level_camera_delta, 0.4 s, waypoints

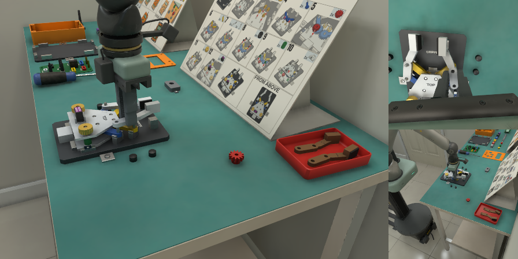R -114 304 542, 0 100 0, 57 0 -82, 15. Camera 363, 1 52 85, 100 -3 0

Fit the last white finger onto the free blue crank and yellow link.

R501504500500500500485
